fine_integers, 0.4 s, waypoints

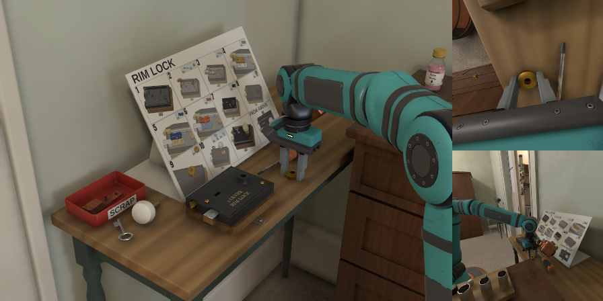R 782 -103 13, 0 0 -100, 87 49 0, 33. Base. Camera -200 497 725, 79 -35 -50, -40 -92 1
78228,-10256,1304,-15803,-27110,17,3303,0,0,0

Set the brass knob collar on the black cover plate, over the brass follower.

78156,-9691,3806,-15798,-27103,17,2316,-2,9,1
